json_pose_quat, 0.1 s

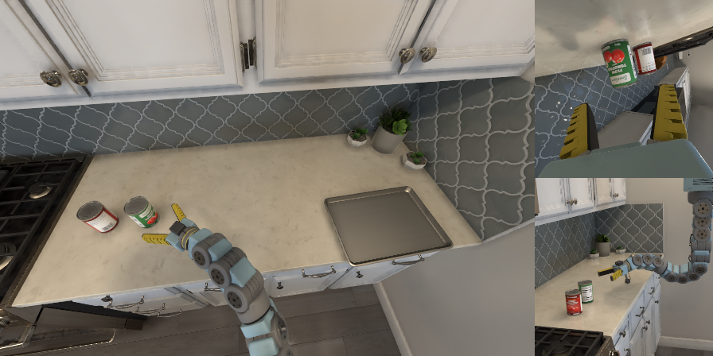R 370 488 114, -1 98 -17, -100 -2 0, 92. Base. Head 30 52. Camera 285 38 720, 54 31 -79, 50 -86 0
{"arm": {"position": [0.370, 0.488, 0.114], "rotation": [0.451, -0.546, 0.537, 0.457], "gripper": 0.092}, "base": [0.000, 0.000, 0.000], "head": [0.526, 0.904]}

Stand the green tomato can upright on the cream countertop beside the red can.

{"done": true}
